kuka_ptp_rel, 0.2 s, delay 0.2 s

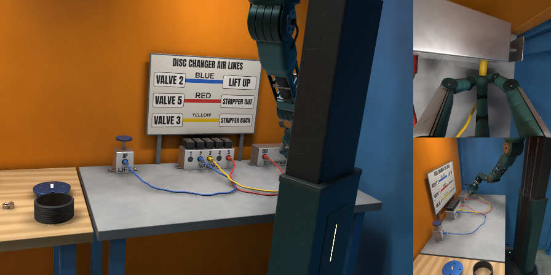R joints 82 37 50 42 -86 44, 260 -545 899, 23 -43 -87, -76 -64 12, 7, tips 0 -11 151, 11 7 155, 10 -6 134. Torso joints 773. Base. Camera -528 928 1356, 63 -74 -24, -74 -66 8

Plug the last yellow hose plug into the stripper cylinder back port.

PTP_REL {A1 0.06, A2 -0.06, A3 0.18, A4 0.01, A5 -0.12, A6 0.02}
GRIP(0.0)
SET_thumb({thumb_x 0.0, thumb_y -11.8, thumb_z 8.4})
SET_index({index_x -0.1, index_y -0.3, index_z -1.2})
